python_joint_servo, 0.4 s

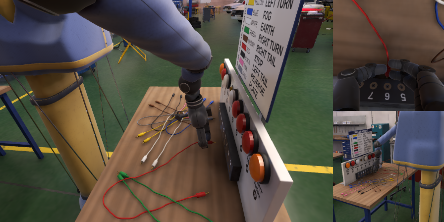R joints 85 45 -119 115 -56 -29 64, 665 -244 47, 24 0 -97, -1 100 0, 3, tips 0 -15 159, 15 9 160, -15 12 162. Torso joints 895. Base. Camera 624 -799 538, -16 83 -53, 99 16 -6
arm.servo_j([1.492, 0.792, -2.070, 2.012, -0.973, -0.506, 1.109])
arm.gripper.move(0.003)
arm.move_thumb(0.000, -0.015, 0.159)
arm.move_index(0.015, 0.009, 0.160)
arm.move_middle(-0.015, 0.012, 0.162)
torso.move(0.895)
base.move(0.000, 0.000, 0.000)

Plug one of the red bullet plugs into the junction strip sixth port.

arm.servo_j([1.492, 0.789, -2.066, 2.003, -0.971, -0.501, 1.102])
arm.gripper.move(0.000)
arm.move_thumb(0.000, -0.009, 0.156)
arm.move_index(0.015, 0.006, 0.158)
arm.move_middle(-0.015, 0.004, 0.158)
